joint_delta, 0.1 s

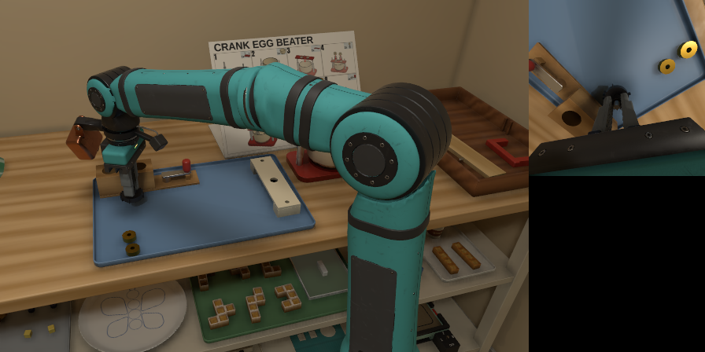R joints -41 2 103 0 75 -29, 525 398 61, 0 0 -100, -94 34 0, 16. Camera -332 316 662, 80 -20 -57, -22 -97 3

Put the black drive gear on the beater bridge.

R562465504498532439484
